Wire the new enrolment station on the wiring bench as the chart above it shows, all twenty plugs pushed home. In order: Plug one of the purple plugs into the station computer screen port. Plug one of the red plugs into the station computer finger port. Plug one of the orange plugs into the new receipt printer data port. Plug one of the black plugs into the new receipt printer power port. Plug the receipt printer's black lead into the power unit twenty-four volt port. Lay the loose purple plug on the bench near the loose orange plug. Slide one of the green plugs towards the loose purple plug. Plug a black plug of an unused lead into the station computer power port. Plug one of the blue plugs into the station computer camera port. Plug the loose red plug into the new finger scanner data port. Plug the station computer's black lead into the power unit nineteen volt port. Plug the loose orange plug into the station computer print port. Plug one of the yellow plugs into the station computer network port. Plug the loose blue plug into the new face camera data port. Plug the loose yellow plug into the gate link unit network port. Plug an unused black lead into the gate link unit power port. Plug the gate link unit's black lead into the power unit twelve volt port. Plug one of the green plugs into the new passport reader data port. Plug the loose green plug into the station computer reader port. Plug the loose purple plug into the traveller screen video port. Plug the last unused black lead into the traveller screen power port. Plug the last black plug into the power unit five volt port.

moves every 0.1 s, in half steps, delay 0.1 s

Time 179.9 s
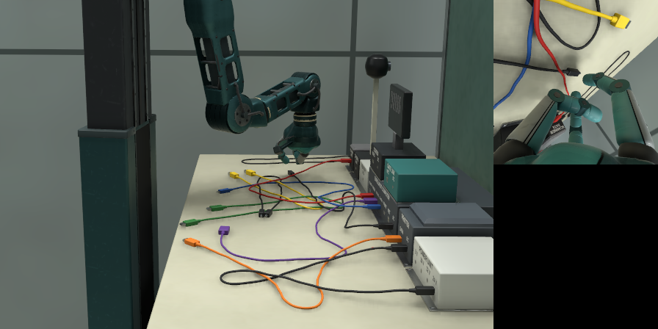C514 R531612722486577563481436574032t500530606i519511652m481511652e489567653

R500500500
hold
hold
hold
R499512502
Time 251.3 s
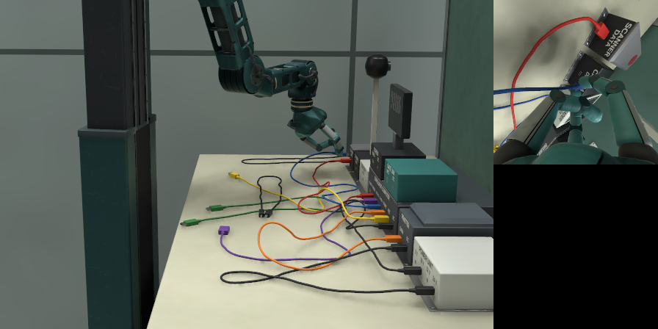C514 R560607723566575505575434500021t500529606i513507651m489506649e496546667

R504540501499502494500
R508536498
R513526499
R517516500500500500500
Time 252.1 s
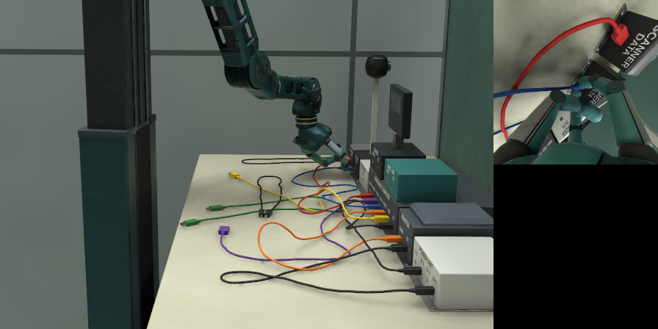C514 R565616723568573504573431500021t500529606i513507651m489506649e499544670

R527500499
R526500501t500500499
R523500501i487493493m510494495
Rt500500501
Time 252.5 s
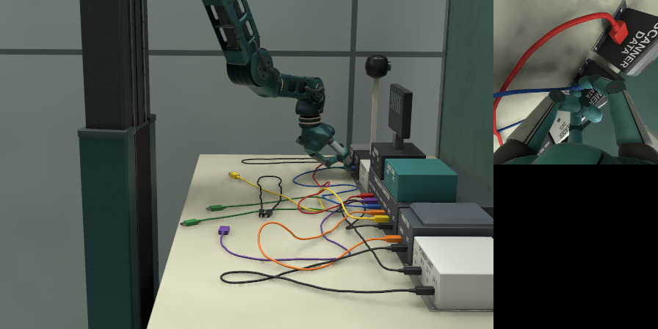C514 R567616723568573504573432501021t500529606i513507650m489506649e502543672

R519502501t500500501
R507500500m511494494
R497498501t500500497
R497498501
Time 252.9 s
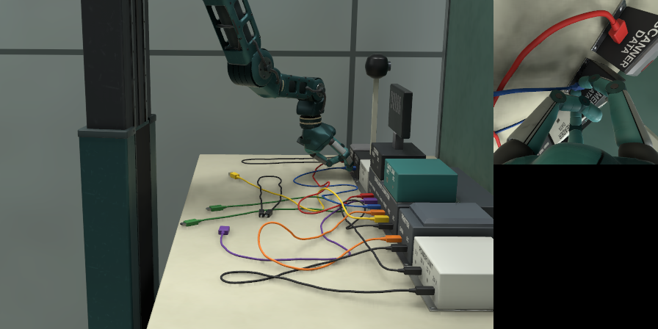C514 R567616723568573504573432500021t500529607i513507650m489506649e502543671

hold
hold
hold
Rt500500501i504502499m495503499
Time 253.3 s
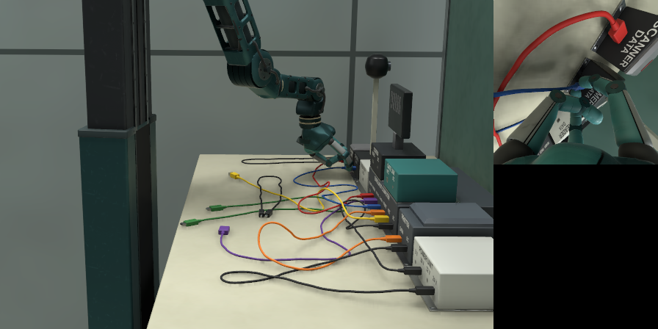C514 R567616723568573504573432500022t500529604i513507650m489507650e501543671

Rt500500502i507504499m493504499
Ri507504499m493504499
Rt500500502i508505499m492505499
Ri503502502m496502502
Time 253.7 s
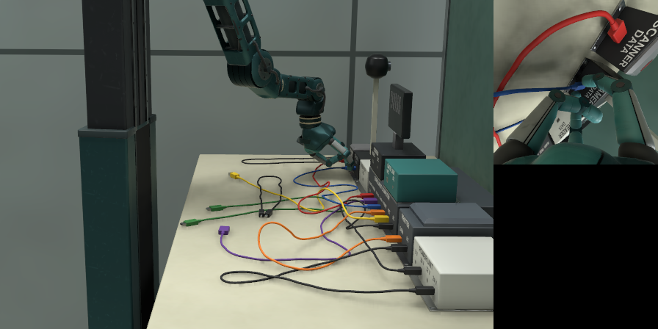C514 R567616723568573504573431500031t500529606i519511649m483510648e501543671

Rt500500498i500500502m499501503
Rt500499497i497498502m502499502
Ri497498502m502499503
hold
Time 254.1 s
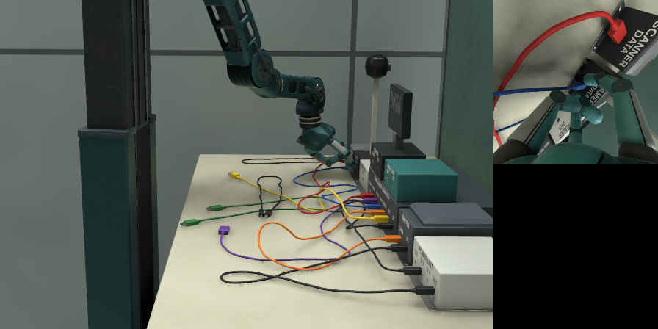C514 R567616723568573504573431500033t500529604i520511651m480511651e501543671

hold
Rt500501501
Rt500501502
R499498502
R497482501t500500502
R493466500500498500500
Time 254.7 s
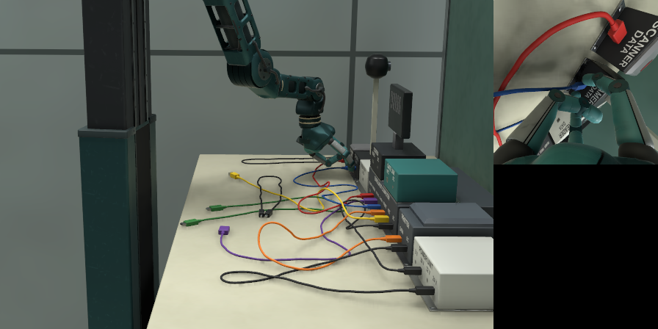C514 R567616723568573504573432500032t500529605i518511653m481511653e501543671

R487454498500490500500t500500501
R482452495500478500500
R478470490499460502500
R477492487499448502500
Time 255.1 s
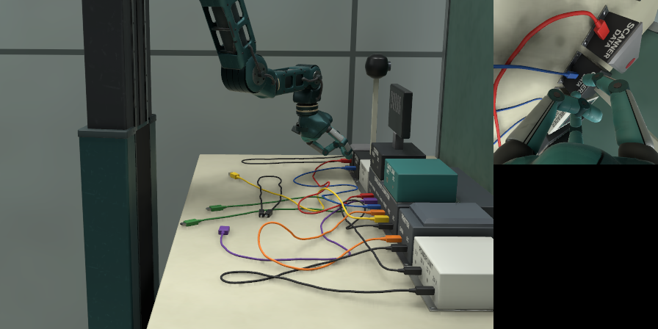C514 R564607723567573511573432508032t500530606i518511653m481511653e498546667

R479504488497448501500
R483504493498454499500
R486504495500464500500
R491504496499474502500
